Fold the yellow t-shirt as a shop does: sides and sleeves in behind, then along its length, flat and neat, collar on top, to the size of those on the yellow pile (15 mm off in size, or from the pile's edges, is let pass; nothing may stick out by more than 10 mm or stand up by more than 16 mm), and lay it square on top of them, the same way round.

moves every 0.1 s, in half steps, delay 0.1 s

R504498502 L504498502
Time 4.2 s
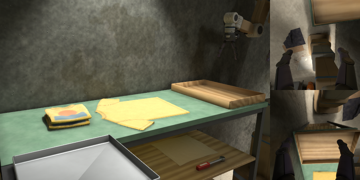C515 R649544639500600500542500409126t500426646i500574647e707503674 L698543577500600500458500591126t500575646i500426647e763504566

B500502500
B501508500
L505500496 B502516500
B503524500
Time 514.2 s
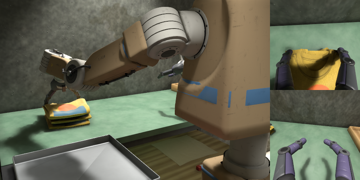C515 R536557528447544573581500559050t500467646i500533646e631545503 L419583512482582555590490543126t500574646i500425646e461538426

hold
L509498499
L509498499i500503501
L509498499
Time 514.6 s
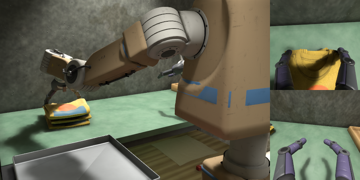C515 R536557528447544573581500559050t500467646i500533646e631545503 L419583512482582555590491544126t500574646i500424645e461539426

L509498499i500505502
L510498500
hold
L510498500i500506503
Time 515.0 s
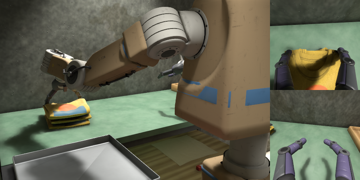C515 R536557528447544573581500559050t500467646i500533646e631545503 L420583513482582555589490544126t500574646i500424645e462539427

hold
L507498500502500499500i500506503
Li500507503
hold
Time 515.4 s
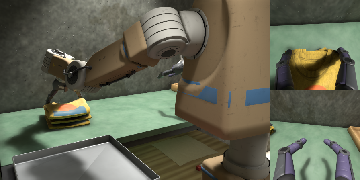C515 R536557528447544573581500559050t500467646i500533646e631545503 L420583513482582555589491544126t500574646i500424646e462539427

hold
L507496500
L507494500i500507502
L504490499
L504486499
L507482500i500502501
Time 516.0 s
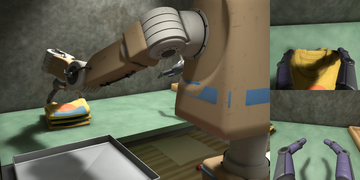C515 R536557528447544573581500559050t500467646i500533646e631545502 L420583513482582555589490544126t500574646i500429648e462539427

L511480502i500498499
L514478505i500496498
L515478507i500496498
L514482505i500497499
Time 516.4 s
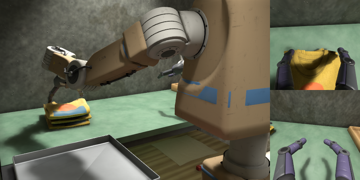C515 R536557528447544573581500559050t500467646i500533646e631545503 L422580514482582555589490544126t500574646i500429648e462538428

L511486502i500498500
L507490500
L504494499
hold
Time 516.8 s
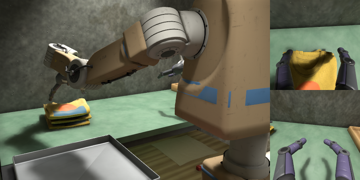C515 R536557528447544573581500559050t500467646i500533646e631545503 L423577515482581555589490544126t500574646i500426647e463538429

hold
L512496499498500501500
L518496501497500502500
L526496506498500504500
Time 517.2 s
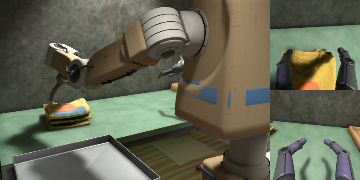C515 R536557528447544573581500559050t500467646i500533646e631545503 L424577515482582554589490544126t500574646i500426647e463538429

L535496507498500504500
L540496508498500504500
L541496509497500502500
L538498507495500504500
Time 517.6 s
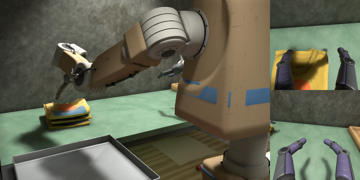C515 R536557528447544573581500559050t500467646i500533646e631545503 L431577517480582553590494544126t500574646i500426647e466541431

L536498506
L531498505497500502500
L528498504
L526500501500500503500
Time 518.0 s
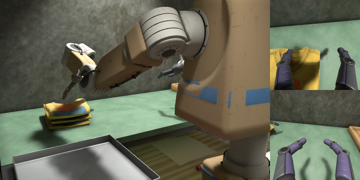C515 R536557528447544573581500559050t500467646i500533646e631545503 L438578519478583551590497544126t500574646i500426647e470542433

L526504501500500503500
L524504502497500502500
L521502502
L516500501498500501500
